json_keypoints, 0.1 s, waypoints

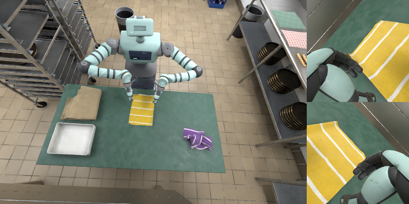R 449 -62 100, -1 10 -99, 100 10 0, 41, tips 13 13 104, 18 66 105, 3 66 106. L 466 136 100, -3 -10 -99, -96 27 0, 41, tips 13 -12 104, 18 -66 105, 3 -66 105. Base. Camera 988 54 1147, -43 6 -90, 0 100 7
{"right": {"points": [450.2, -73.8, 219.7, 418.7, -64.5, 100.3, 479.2, -58.5, 100.4], "thumb": [12.7, 12.6, 104.5], "index": [17.9, 65.9, 105.2], "middle": [3.2, 66.1, 105.5]}, "left": {"points": [468.7, 147.5, 219.7, 436.2, 144.0, 100.2, 494.9, 127.7, 100.3], "thumb": [12.7, -12.4, 104.5], "index": [17.8, -65.6, 105.2], "middle": [3.0, -66.2, 105.0]}, "base": [0.0, 0.0, 0.000]}

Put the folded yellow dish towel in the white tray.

{"right": {"points": [485.0, -65.4, 198.2, 452.3, -56.5, 78.7, 516.3, -49.7, 78.9], "thumb": [12.7, 11.7, 104.4], "index": [17.9, 67.7, 105.2], "middle": [3.3, 67.9, 105.5]}, "left": {"points": [499.9, 137.6, 198.7, 466.1, 134.7, 79.2, 528.1, 117.1, 79.5], "thumb": [12.7, -10.5, 104.5], "index": [17.8, -67.4, 105.2], "middle": [3.0, -67.9, 105.0]}, "base": [-0.2, 0.3, -0.001]}
